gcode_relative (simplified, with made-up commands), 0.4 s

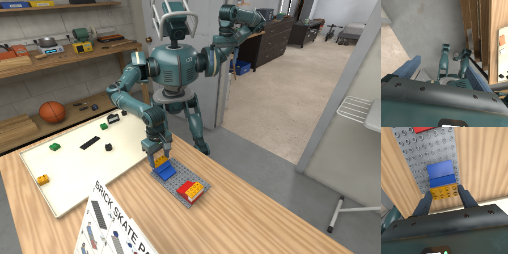R 615 -191 62, 1 -1 -100, 53 -85 1, 63. L 294 192 321, 0 0 -100, 0 -100 0, 110. Base. Camera 1160 -205 626, -77 20 -60, 26 97 0

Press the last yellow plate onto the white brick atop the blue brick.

T1 G91 G1 X0.2 Y0.1 Z-9.5 A0.0 B0.0 C0.0 S53.2
